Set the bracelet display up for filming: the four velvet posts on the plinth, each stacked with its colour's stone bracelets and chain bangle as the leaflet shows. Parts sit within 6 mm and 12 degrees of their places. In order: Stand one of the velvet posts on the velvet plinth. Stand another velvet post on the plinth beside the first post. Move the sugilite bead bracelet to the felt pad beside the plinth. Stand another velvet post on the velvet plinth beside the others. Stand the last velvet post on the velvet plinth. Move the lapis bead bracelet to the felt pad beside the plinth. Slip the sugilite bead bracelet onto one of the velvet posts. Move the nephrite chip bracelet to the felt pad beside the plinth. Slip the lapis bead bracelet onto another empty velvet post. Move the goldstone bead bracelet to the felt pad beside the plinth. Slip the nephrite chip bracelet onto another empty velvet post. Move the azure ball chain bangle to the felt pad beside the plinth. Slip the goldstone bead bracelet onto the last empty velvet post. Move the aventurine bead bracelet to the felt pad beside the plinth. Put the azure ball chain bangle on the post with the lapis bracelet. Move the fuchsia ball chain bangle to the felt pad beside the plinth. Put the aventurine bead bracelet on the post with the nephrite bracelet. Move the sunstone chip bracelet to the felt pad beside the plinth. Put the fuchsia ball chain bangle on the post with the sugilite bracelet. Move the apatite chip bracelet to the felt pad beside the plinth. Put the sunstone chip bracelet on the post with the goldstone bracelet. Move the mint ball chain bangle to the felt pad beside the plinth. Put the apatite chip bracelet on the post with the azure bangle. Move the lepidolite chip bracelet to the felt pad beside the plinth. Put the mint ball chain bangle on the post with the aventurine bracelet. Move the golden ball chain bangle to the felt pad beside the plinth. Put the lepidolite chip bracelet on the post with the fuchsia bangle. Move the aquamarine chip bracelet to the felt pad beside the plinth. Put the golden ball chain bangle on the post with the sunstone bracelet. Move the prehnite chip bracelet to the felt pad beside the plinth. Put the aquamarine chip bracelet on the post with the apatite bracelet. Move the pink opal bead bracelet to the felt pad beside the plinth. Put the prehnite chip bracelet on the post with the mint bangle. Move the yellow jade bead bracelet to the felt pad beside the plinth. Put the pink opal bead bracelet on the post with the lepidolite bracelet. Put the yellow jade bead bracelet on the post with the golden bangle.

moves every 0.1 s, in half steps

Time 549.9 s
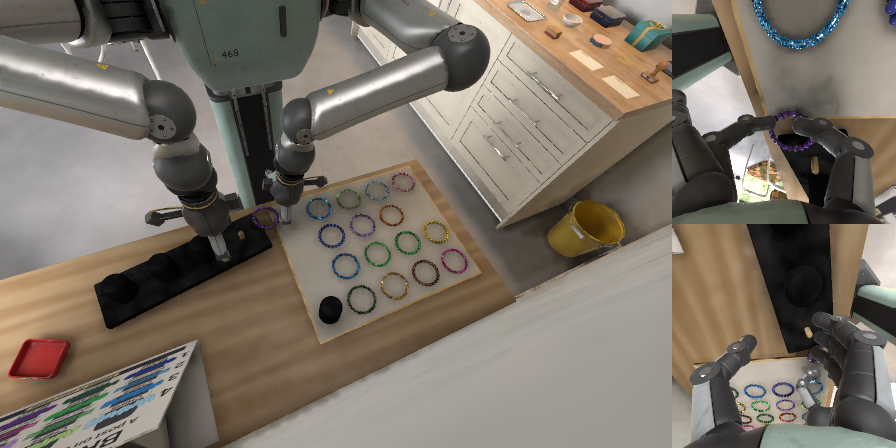C560 R459647320500600500464500593067t500458645i523540647m500543647r477540647e388547321 L484670356482598508518511402017t500518629i523398629m500484630r477397629e560573373

R608498482500528500500m500498500e609496484 L549498494502526493500
R603498473500526500500e601500491 L547498495502526493500
R599498462499526498500e594506496 L545498495501528491500
R593498449497528499500 L543498496499526492500
R586498441497528499500 L545498495499526492500
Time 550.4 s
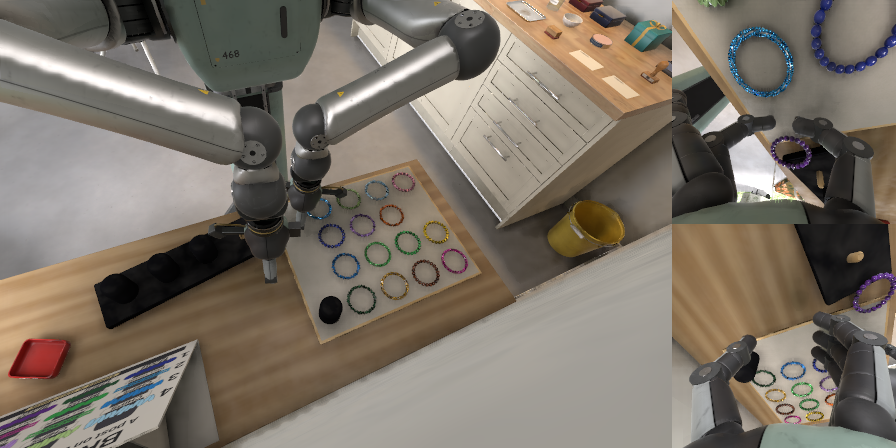C560 R486647309500600500489500599066t500458645i523541647m500542647r477541647e415548319 L497670354492599512494512401017t500518629i523398629m500484630r477397629e562568374

R584498438499528498500 L547498495499526492500e497478503
R584498438497526499500 L544498493499526492500e501476504
R585504439497526499500 L543498496500526494500e504482505
R586510443497526499500 L543498496500526494500
R576516455497524499500 L541498497497524492500
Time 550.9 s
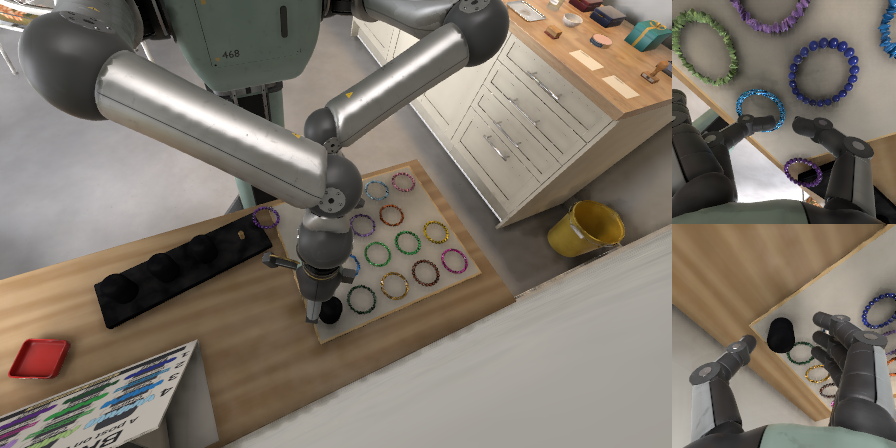C560 R510649293500600501514499599066t500458645i523541647m500541647r477541647e442555323 L509670352501599513470513405017t500518629i523398629m500484630r477397629e562562376

R559518467497518499500 L539498495497522492500
R534512482497510499500 L525498498499514496500
R511504494 L509498501
hold
R496498501
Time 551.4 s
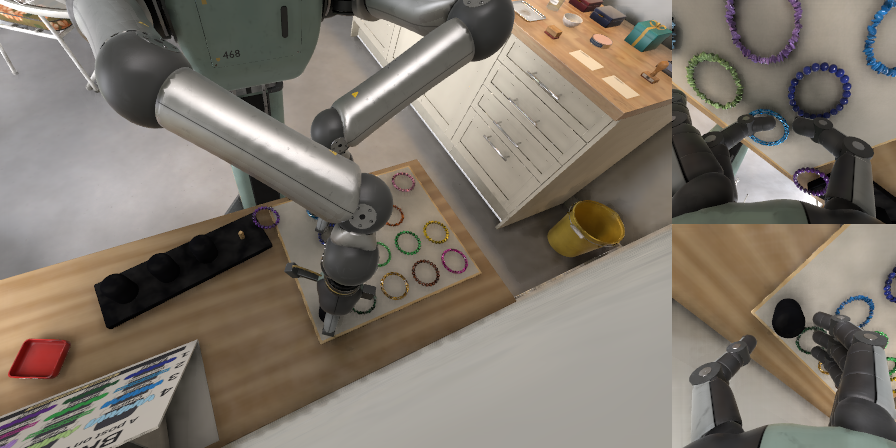C560 R516652289500600500521500598066t500458645i523541647m500541647r477541647e453561327 L514670351504599512463513408017t500518629i523398629m500484630r477397629e563560377

hold
hold
hold
hold
R495498504
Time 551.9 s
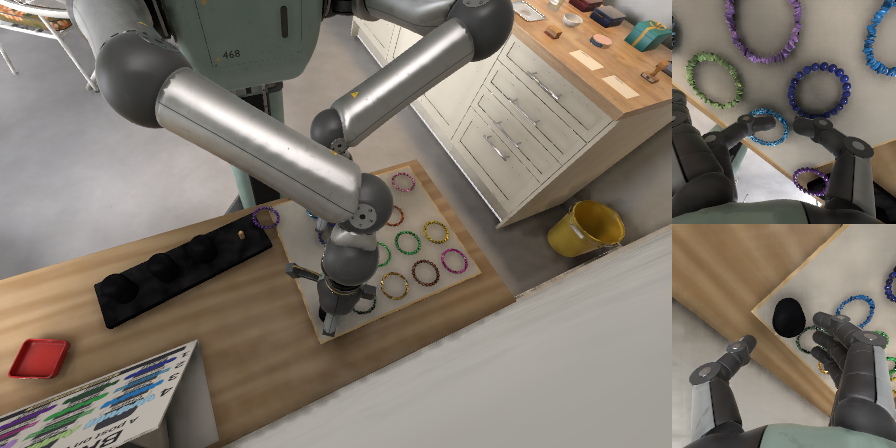C560 R516652289500600500521500598066t500458645i523541647m500541647r477541647e453561327 L514670351504599512463513408017t500518629i523398629m500484630r477397629e563560377

R492498503 L496498501
hold
hold
hold
R497526510
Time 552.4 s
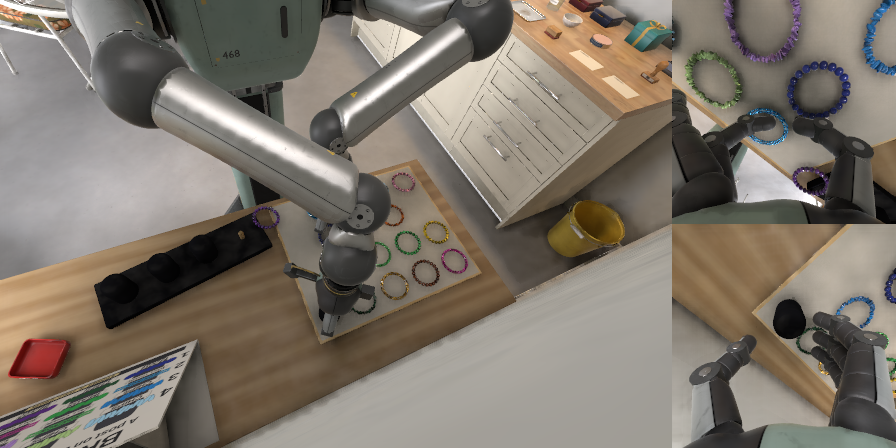C560 R516652289500600500521500598066t500458645i523541647m500541647r477541647e453560327 L513670351504599512463513408017t500518629i523398629m500484630r477397629e563560377

R497554516
R498568511
R500564506t500502500i500498500m500498500r500498500
R499542504t500505500i500495500m500495500r500495500
R499514503t500509500i500491500m500492500r500492500
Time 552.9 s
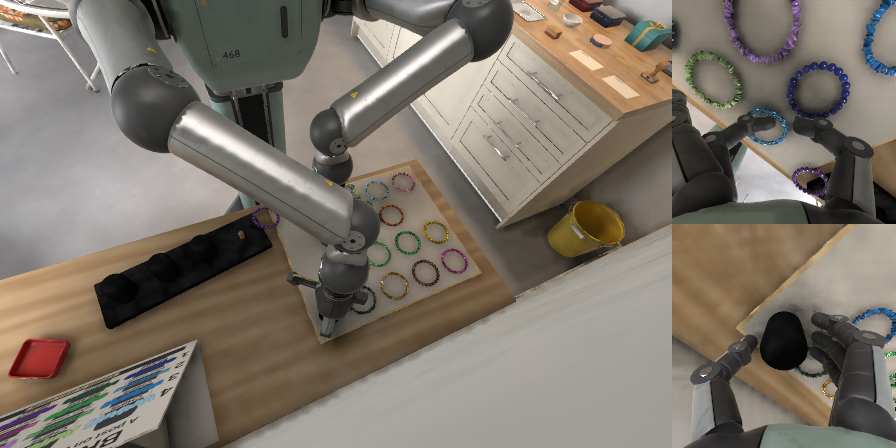C560 R516667291500600500521500598060t500460645i523538647m500539647r477538647e453569326 L514670351504599512463513408017t500518629i523398629m500484630r477397629e563560377

R496500501t500511500i500489500m500490500r500490500
Rt500512500i500489500m500489500r500489500
Rt500512500i500489500m500488500r500488500
Rt500501500i500500499m500499500r500500499
Rt500505498i500501499m500496499r500501499
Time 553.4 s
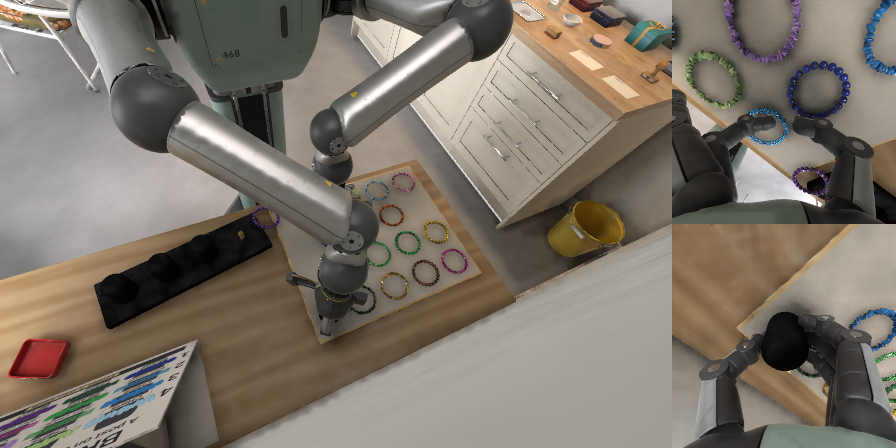C560 R516667291500600500521500598046t500468645i523526646m500532647r477527646e453569326 L513670351504599512463513408017t500518629i523398629m500484630r477397629e563560377

Rt500510497i500499499m500493498r500499499
R498496505t500512496r500497499
R489486512500498500500t500513497i500495499m500489498r500495499
R476474523500492500500i500496499m500487497r500495499
R454474545500480500500i500496499m500486497
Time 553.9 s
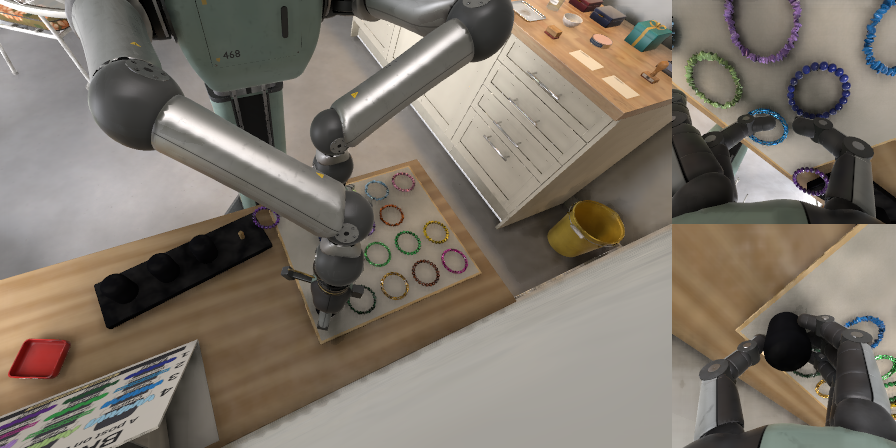C560 R514664293500600500518500598044t500472644i523524645m500533647r477525646e449567324 L514670351504599512463513408017t500518629i523398629m500484630r477397629e563560377

R435478564500470500500e425458473
R426482574503466501500i500497500e420460476
R424484574503466501500e427466483
R426484574501466502500
R426484576501464502500
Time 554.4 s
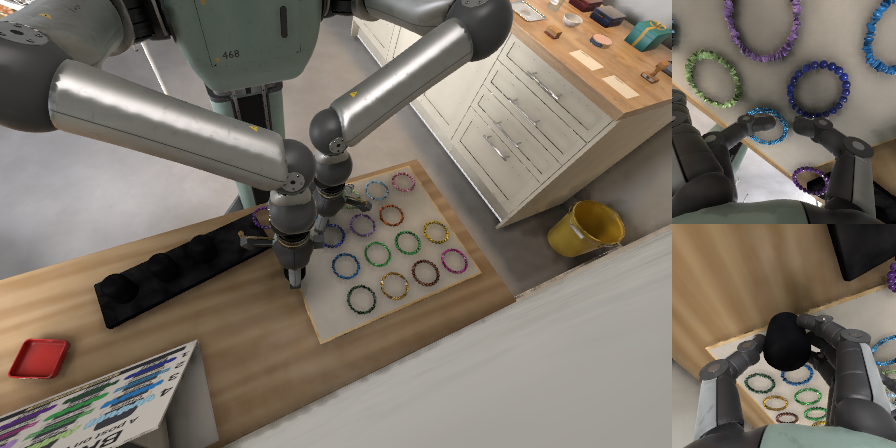C560 R493659314500600499485501599043t500471644i523523646m500533647r477525646e428556318 L513670351504599512463513408017t500518629i523398629m500484630r477397629e563560377

R426484576503464501500
R425482576503464501500
R426482576503466501500e446478502
R428484575502466499500e449478505
R438486566503470501500
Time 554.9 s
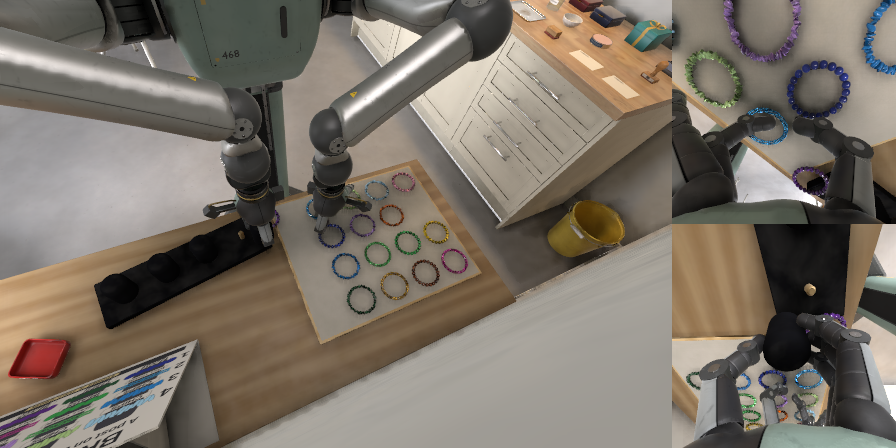C560 R473655334500600500453501588043t500471644i523523646m500533647r477525646e411550318 L513670351504599512463513408017t500518629i523398629m500484630r477397629e563560377

R452488550501476502500
R474494528501488502500
R489498512
R498498505
hold
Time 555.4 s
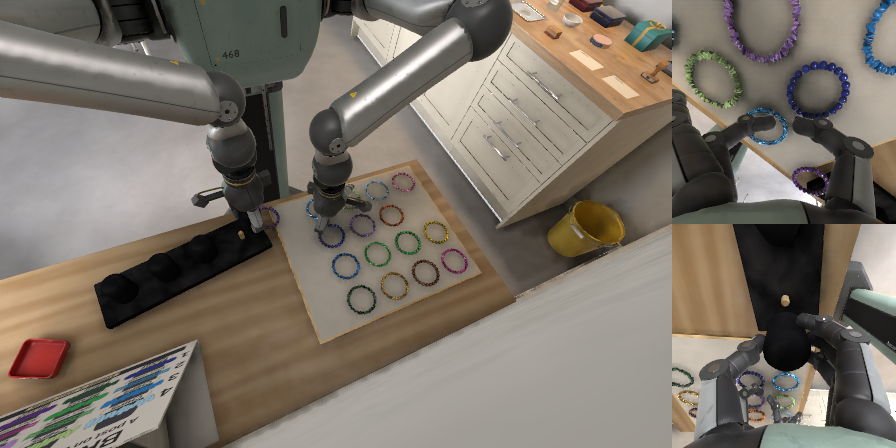C560 R468654339500600500447500585043t500471644i523523646m500533647r477525646e406548318 L513670351504599512463513408017t500518629i523398629m500484630r477397629e563561377

hold
hold
hold
R503498501
hold
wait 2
